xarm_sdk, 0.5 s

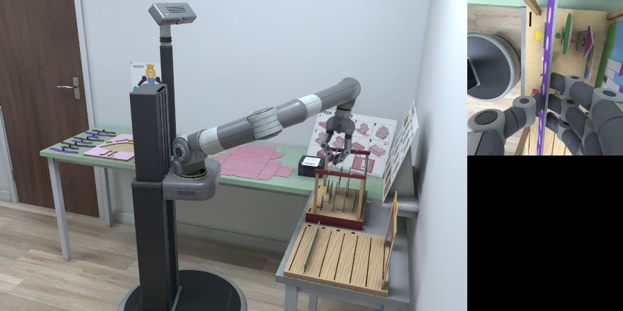R 641 65 236, -9 2 -100, 97 -22 -10, 0, tips 0 -11 175, 30 10 177, 0 9 178, -30 8 178. Base. Camera 389 -1636 858, -9 93 -35, 100 10 0
arm.set_servo_cartesian([640.9, 65.4, 236.1, -174.4, -0.1, 77.5])
arm.set_gripper_position(0)
arm.move_thumb(0.0, -11.3, 175.4)
arm.move_index(30.3, 10.1, 177.4)
arm.move_middle(0.0, 9.2, 177.8)
arm.move_ring(-30.3, 8.2, 177.9)
base.move(0.0, 0.0, 0.0)

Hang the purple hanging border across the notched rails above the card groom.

arm.set_servo_cartesian([640.0, 65.5, 231.0, -184.2, 0.1, 77.6])
arm.set_gripper_position(2)
arm.move_thumb(0.0, 6.7, 166.4)
arm.move_index(30.3, 1.1, 173.7)
arm.move_middle(0.0, -1.7, 173.3)
arm.move_ring(-30.3, -3.6, 172.3)
base.move(0.1, 0.0, 0.0)
